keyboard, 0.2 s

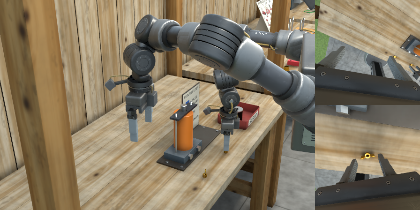R 259 863 1434, 0 100 0, 18 0 98, 54. L -57 574 1054, 0 100 0, 31 0 95, 110. Base. Camera 905, -1 43 90, 100 2 0

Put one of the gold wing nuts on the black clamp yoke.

R> f15
